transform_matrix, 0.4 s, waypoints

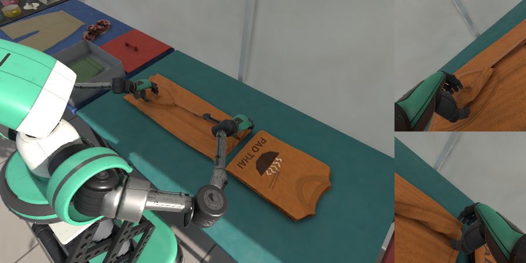R 662 -241 39, 27 -2 -96, 96 0 27, 47, tips 15 15 125, 21 78 125, 4 78 125, -12 78 122, -28 80 109. L 550 248 42, 25 1 -97, -97 -1 -25, 48, tips 15 -15 124, 21 -78 125, 4 -78 125, -13 -78 122, -27 -81 109. Base. Camera 34 -604 902, 44 45 -77, 67 -74 -5
right matrix: 0.005 0.963 0.270 0.662 1.000 0.000 -0.017 -0.241 -0.017 0.271 -0.963 0.039; gripper: 0.047; thumb: 0.015 0.015 0.125; index: 0.021 0.078 0.125; middle: 0.004 0.078 0.125; ring: -0.012 0.078 0.122; little: -0.028 0.080 0.109
left matrix: 0.008 -0.969 0.248 0.550 -1.000 -0.006 0.010 0.248 -0.008 -0.248 -0.969 0.042; gripper: 0.048; thumb: 0.015 -0.015 0.124; index: 0.021 -0.078 0.125; middle: 0.004 -0.078 0.125; ring: -0.013 -0.078 0.122; little: -0.027 -0.081 0.109
base: 0.000 0.000 0.000

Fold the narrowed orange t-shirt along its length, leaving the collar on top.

right matrix: 0.010 0.989 0.147 0.662 1.000 -0.008 -0.014 -0.240 -0.013 0.147 -0.989 0.042; middle: 0.004 0.077 0.125
left matrix: 0.006 -0.990 0.142 0.550 -1.000 -0.005 0.008 0.248 -0.007 -0.142 -0.990 0.045; thumb: 0.015 -0.015 0.125; index: 0.021 -0.079 0.125; middle: 0.004 -0.079 0.125; little: -0.027 -0.080 0.109
